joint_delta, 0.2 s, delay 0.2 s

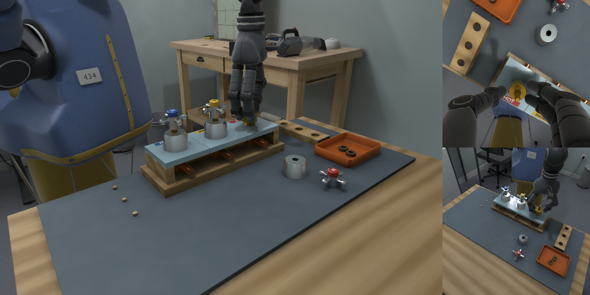R joints 144 10 -131 116 -42 36 -84, 634 29 938, 0 0 -100, 9 -100 0, 36, tips 0 -30 176, 15 29 178, -15 29 178. Torso joints 467. Camera 941 -592 1165, -48 76 -43, 85 52 -3

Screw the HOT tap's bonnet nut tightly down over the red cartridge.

R535472450505575511048501t500500500i500499500m500499500
